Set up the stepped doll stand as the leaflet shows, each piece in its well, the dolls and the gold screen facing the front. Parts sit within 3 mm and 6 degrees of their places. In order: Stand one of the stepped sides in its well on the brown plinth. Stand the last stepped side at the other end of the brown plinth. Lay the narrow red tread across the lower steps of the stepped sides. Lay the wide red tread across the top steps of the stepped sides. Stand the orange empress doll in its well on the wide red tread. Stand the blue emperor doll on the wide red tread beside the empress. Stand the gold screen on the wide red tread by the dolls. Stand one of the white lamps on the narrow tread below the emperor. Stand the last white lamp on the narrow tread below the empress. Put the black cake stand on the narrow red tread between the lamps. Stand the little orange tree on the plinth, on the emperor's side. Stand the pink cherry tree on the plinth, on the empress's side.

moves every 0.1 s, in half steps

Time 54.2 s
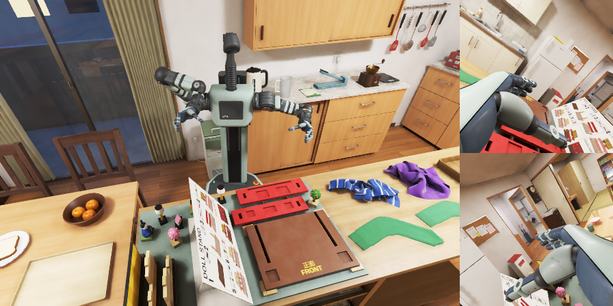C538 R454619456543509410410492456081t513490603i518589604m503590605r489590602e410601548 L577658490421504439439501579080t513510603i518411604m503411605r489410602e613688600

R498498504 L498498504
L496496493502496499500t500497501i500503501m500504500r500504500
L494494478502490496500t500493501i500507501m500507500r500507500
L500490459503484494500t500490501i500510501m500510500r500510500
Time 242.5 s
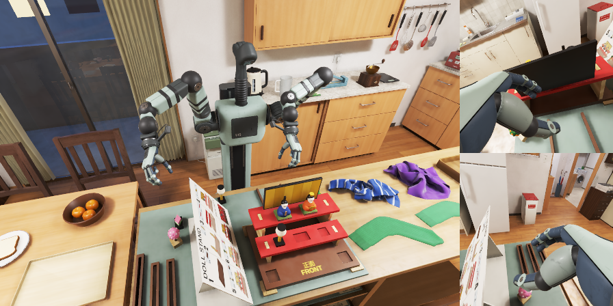C538 R435642404557577471455500411052t512507604i520572606m505572605r492534555e455589493 L552662444462590478449500586054t513494605i520427605m505428605r492466556e604599522

L440504492498540501500
L443506493501540502500
L443508493499540503500
L443510493499540503500
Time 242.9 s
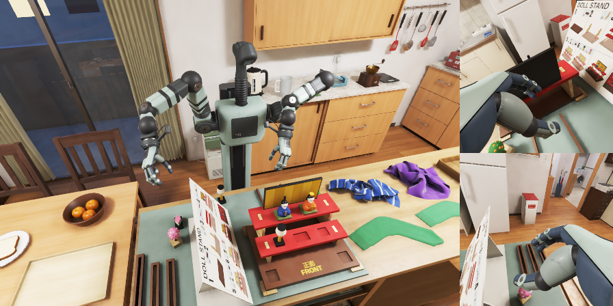C538 R435642404557577471455500411052t512507604i520572606m505572605r492534555e455589493 L540663442456589490476499597054t513494605i520427605m505428605r492466556e605602517

L443512493499540503500
L444516495499540503500
L444516495499540503500
L444518495499540503500
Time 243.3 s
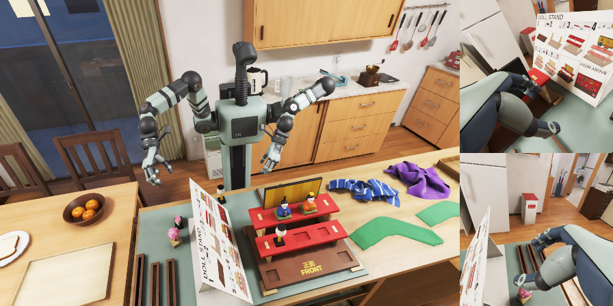C538 R435642404557577471455500411052t512507604i520572606m505572605r492534555e455589493 L528667441453588503505499600054t513494605i520427605m505428605r492466556e604606510

L442520496499540503500
L444522495500540504500
L445524497500540504500
L445526497500540504500
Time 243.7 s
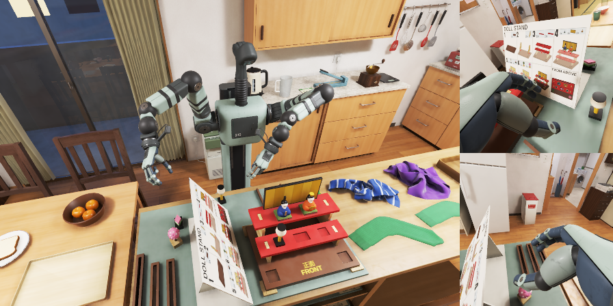C538 R435642404557577471455500411052t512507604i520572606m505572605r492534555e455589493 L516672440454587517534499594054t513494605i520427605m505428605r492466556e600611501

L443528498502540503500
L443528498502540503500
L443528498502540503500
L445530497502538503500
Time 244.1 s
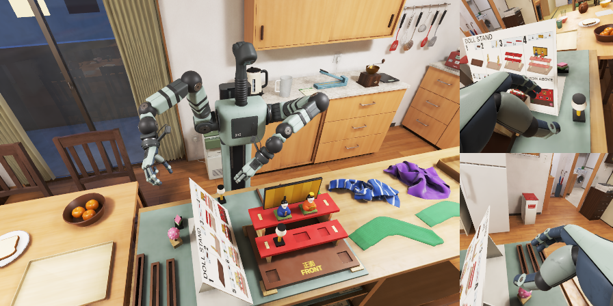C538 R435642404557577471455500411052t512507604i520572606m505572605r492534555e455589493 L505677440459586530556499583054t513494605i520427605m505428605r492466556e593616490

L443532498502538503500
L442532499502540503500
L442532499503540505500
L441534501503540505500
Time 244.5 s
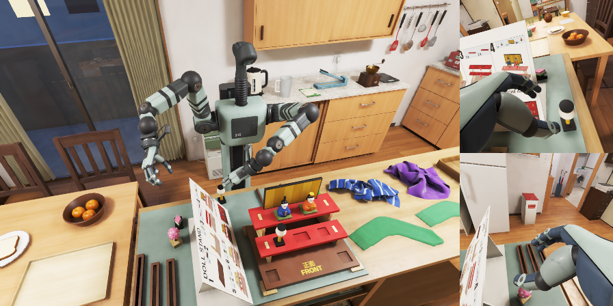C538 R434642404557577471455500411052t512507604i520572606m505572605r492534555e455589493 L492685439468584544580499560054t513494605i520427605m505428605r492466556e581624481

L441536501502538503500
L442538503504536502500
L447538505504534502500
L460530507504526502500
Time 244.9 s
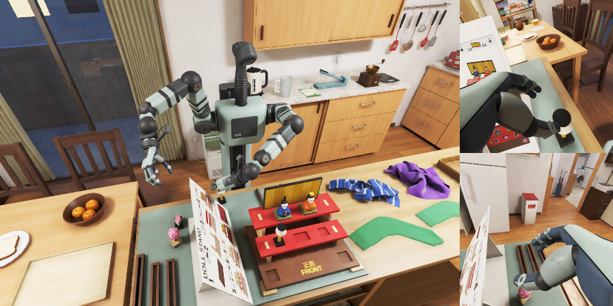C538 R434642404557577471455500411052t512507604i520572606m505572605r492534555e455589493 L480693440479582553593500537054t513494605i520427605m505428605r492466556e565634474

L473518506503518501500
L489508504
hold
L504500502498500501500
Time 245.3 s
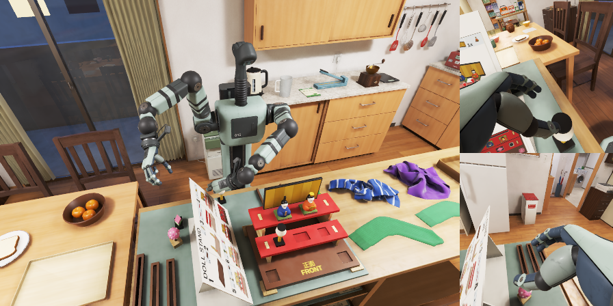C538 R434642404557577471455500411052t512507604i520572606m505572605r492534555e455589493 L478695440482581555595499532054t513494605i520427605m505428605r492466556e559638473

R502498503 L504498502
hold
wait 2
R504498502
R505498504 L505498504
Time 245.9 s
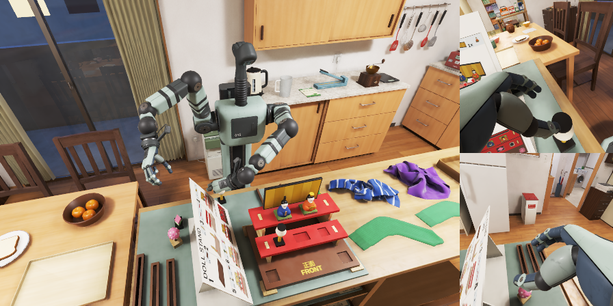C538 R434642404557577471455500411052t512507604i520572606m505572605r492534555e455589493 L478695440482582555595500532054t513494605i520427605m505428605r492466556e559638473

R505498504
hold
hold
hold
L502484503
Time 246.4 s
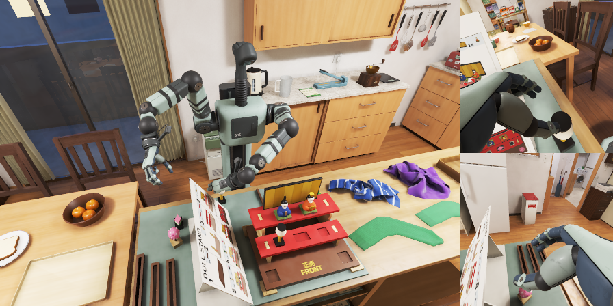C538 R435642404557577471455500411052t512507604i520572606m505572605r492534555e455589494 L478695440482582555595500532054t513494605i520427605m505428605r492466556e559637473

L502468503
L502456503
L502452503
L502456503
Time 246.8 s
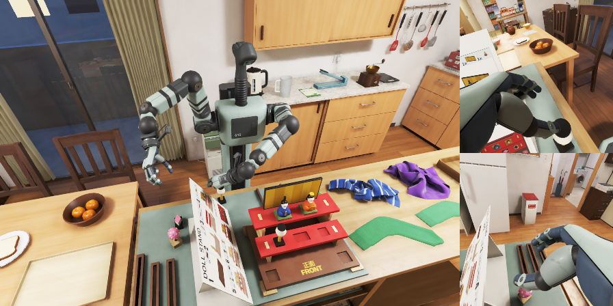C538 R435642404557577471455500411052t512507604i520572606m505572605r492534555e455589494 L478687441482582555595500532054t513494605i520427605m505428605r492466556e560633474

L503464501
L503478501
hold
hold
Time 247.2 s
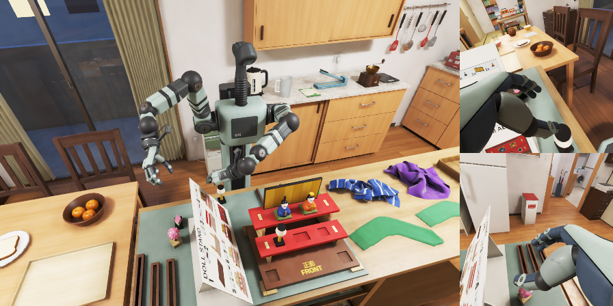C538 R435642404557577471455500411052t512507604i520572606m505572605r492534555e455589494 L478682440482582555595500532054t513494605i520427605m505428605r492466556e560631475

hold
L506516506
L509534508500498500500
L513550511500496500500
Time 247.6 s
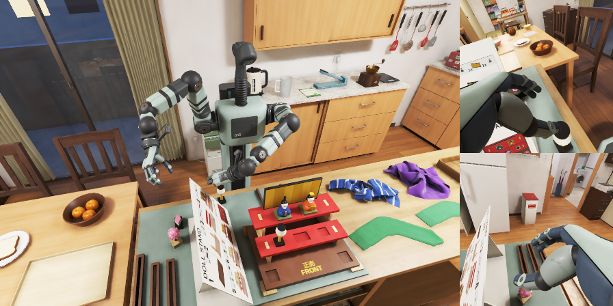C538 R435642404557577471455500411052t512507604i520572606m505572605r492534555e455589494 L479686441482582555595500532054t513494605i520427605m505428605r492466556e561632475

L515558510
L514562513498496501500
L513562511498496501500
L507556517
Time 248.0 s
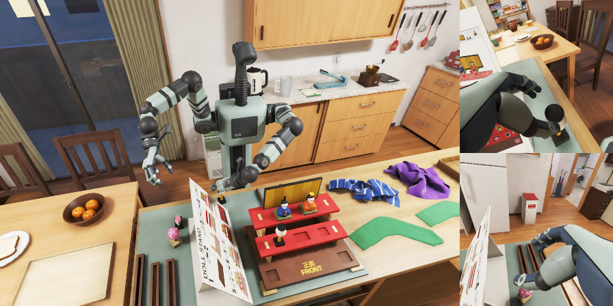C538 R435642404557577471455500411052t512507604i520572606m505572605r492534555e455589494 L481698443480582554594500535054t513494605i520427605m505428605r492466556e564637473

L501548518t500499500i500501500m500502500
L496538518t500496500i500505500m500505500
L496530516t500492500i500508500m500508500
L500516512t500490500i500510500m500510500
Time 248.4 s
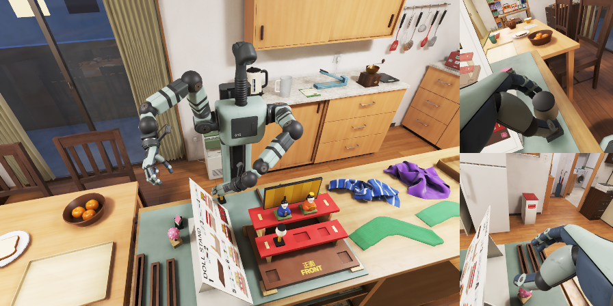C538 R435642404557577471455500411052t512507604i520572606m505572605r492534555e455589494 L481707446480582554594500535046t513491605i520432605m505432605r492466556e564640472

L501504506t500489500i500511500m500511500
Lt500490500i500505500m500505500
L501498502t500502500i500503500m500499500
Lt500495499m500503499r500500499
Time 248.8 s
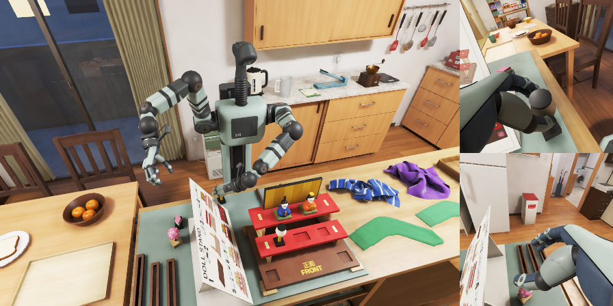C538 R435642404557577471455500411052t512507604i520572606m505572605r492534555e455589494 L481708446480582554594500535035t513486605i520439606m505438606r492466556e564640472

Lt500490498i499505499m500506498r500500497
Lt501486497i499506498m500507498
hold
Lt501486497i499508499m500508498r500500498
L502496503r500500498
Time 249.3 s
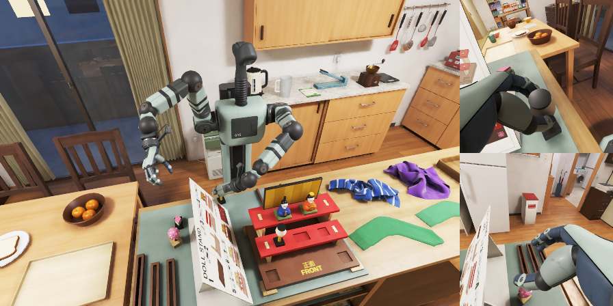C538 R435642404557577471455500411052t512507604i520572606m505572605r492534555e455589494 L481708446480582554594500535032t513484605i520440605m505439605r492466553e564641472

L502488503r500500498
L501478502
L501474502i499507498r500500498
L502478503
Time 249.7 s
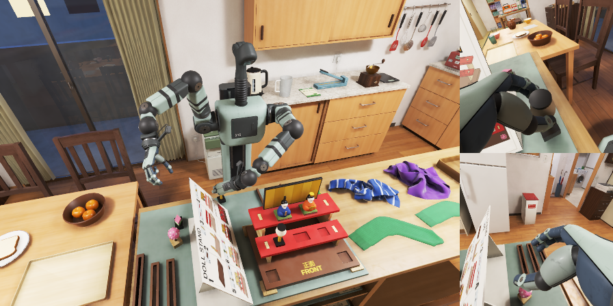C538 R435642404557577471455500411052t512507604i520572606m505572605r492534555e455589494 L481705446480582554594500535031t513484605i520441606m506440605r492466550e565639473

L502486503
Lr500499498
hold
L503498501
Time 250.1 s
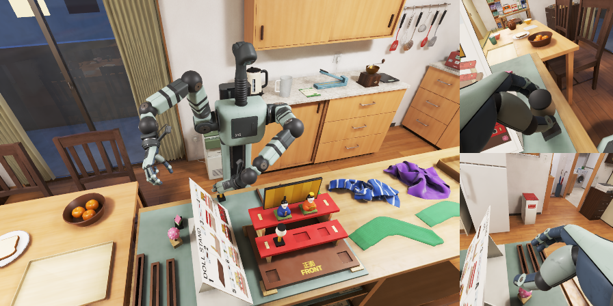C538 R435642404557577471455500411052t512507604i520572606m505572605r492534555e455589494 L481703446480582554594500535031t513484605i520441605m506440605r492465548e565638473

L503496501500498500500
L507480501500494500500r500499499e514498501
L512458500500488500500e526484506
L521432497500480500500e538462515
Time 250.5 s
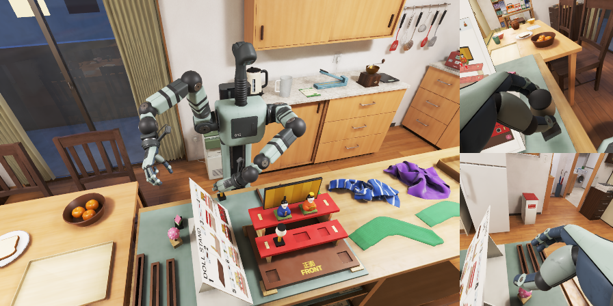C538 R435643404557577471455500411052t512507604i520572606m505572605r492534555e455589494 L481701446478582553593500538031t513484605i520441605m506440605r492464547e568636474

L529410495500474500500
L534396492500470500500
L537390493500468500500
L537388493500466500500
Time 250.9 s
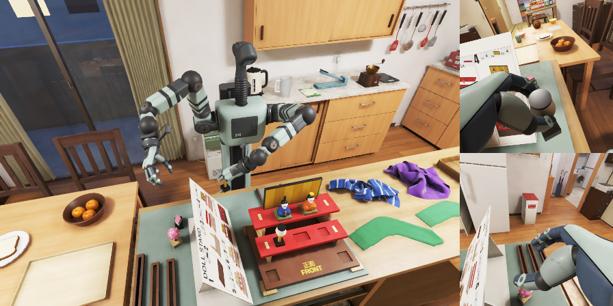C538 R435642404557577471455500411052t512507604i520572606m505572605r492534555e455589494 L488679443467582547582500558031t513484605i520441605m506440605r492464547e578623480

L540390493500466500500
L540390493501466502500
L542392492501466502500
L546394488500466500500
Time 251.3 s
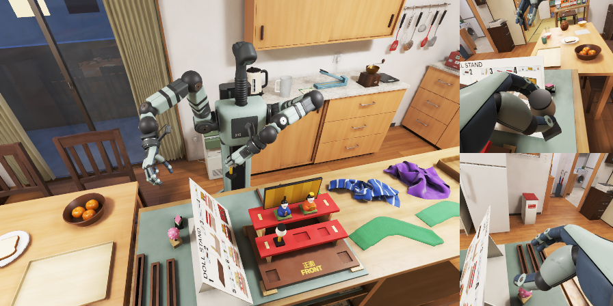C538 R435642404557577471455500411052t512507604i520572606m505572605r492534555e455589494 L496656441456581538565500576031t513484605i520441605m506440605r492464547e587612491

L554398485502468499500
L563406481502468499500
L573416475500468500500
L583426469500468500500
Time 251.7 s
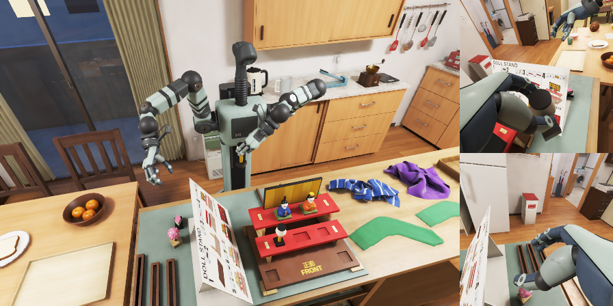C538 R435642404557577471455500411052t512507604i520572606m505572605r492534555e455589493 L508637436448581527545499589031t513484605i520441605m506440605r492464547e591604501

L588436464500470500500
L595450460500472500500
L598462458500472500500
L602474456500472500500
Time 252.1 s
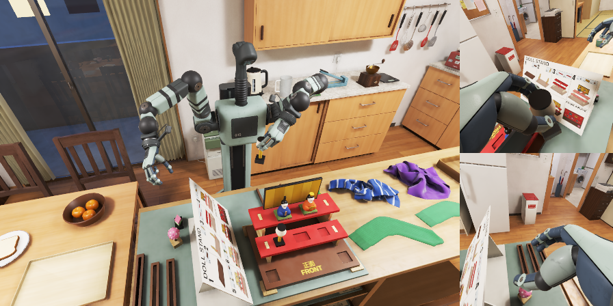C538 R435642404557577471455500411052t512507604i520572606m505572605r492534555e455589493 L527626427444581515525499597031t513484605i520441605m506440605r492464547e594601507

L602484453499474498500
L602492453499476498500
L601500452500478500500
L601508452500478500500
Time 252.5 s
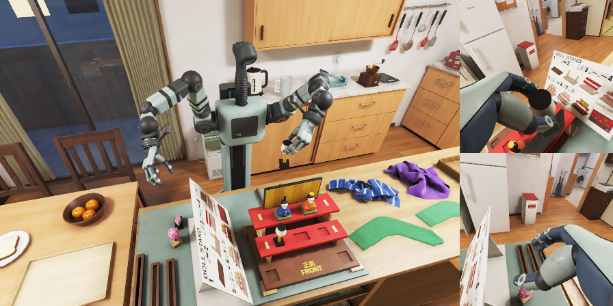C538 R435642404557577471455500411052t512507604i520572606m505572605r492534555e455589493 L549624416442581505507499600031t513484605i520441605m506440605r492464547e596602507

R501498502 L600514450500480500500
L600520450500482500500
L598526449500482500500
L590538449500484500500
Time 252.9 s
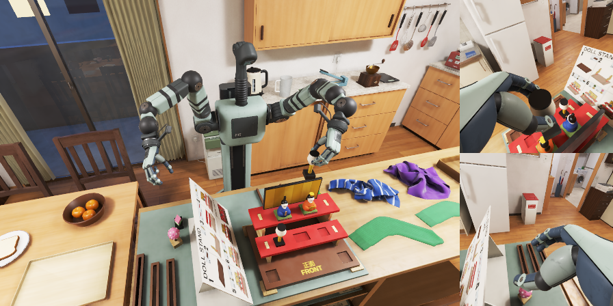C538 R435642404557577471455500411052t512507604i520572606m505572605r492534555e455589493 L567627406442581498495498600031t513484605i520441605m506440605r492464547e596606502

L580552450499486498500
L561572454499488498500
L543586459500488500500
L523600468500490500500
